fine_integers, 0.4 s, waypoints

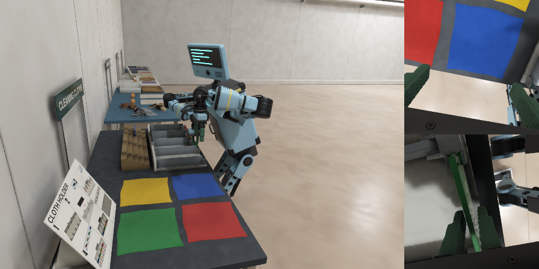R 220 -39 35, 0 0 -100, -100 -1 0, 18. L 329 500 311, 0 0 -100, 0 -100 0, 110. Base. Camera 615 1643 743, -24 -91 -34, -97 24 4
21979,-3926,3513,-22291,22084,-37,1806,32891,49971,31126,-31415,3,-3,11000,0,0,0

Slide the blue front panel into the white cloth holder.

21978,-3919,4816,-22279,22073,-13,1806,32892,49971,31128,-31416,4,-4,11000,-21,15,-1
